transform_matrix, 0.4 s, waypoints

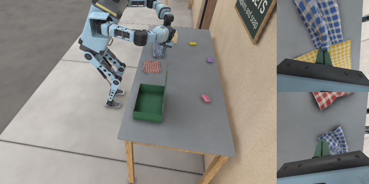R 559 -135 55, -16 2 -99, -98 9 16, 2. L 542 107 54, -16 0 -99, -85 51 14, 2. Base. Camera 554 -1558 973, -11 69 -71, 99 15 0
right matrix: -0.088 -0.983 -0.162 0.559 -0.996 0.086 0.015 -0.135 -0.001 0.163 -0.987 0.055; gripper: 0.002
left matrix: -0.500 -0.852 -0.158 0.542 -0.862 0.506 0.000 0.107 0.080 0.136 -0.987 0.054; gripper: 0.002
base: 0.000 0.000 0.000

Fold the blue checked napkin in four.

right matrix: -0.090 -0.983 -0.160 0.567 -0.996 0.089 0.015 -0.135 -0.001 0.161 -0.987 0.045; gripper: 0.003
left matrix: -0.500 -0.852 -0.155 0.548 -0.863 0.506 0.003 0.108 0.076 0.135 -0.988 0.044
base: 0.000 -0.001 0.001
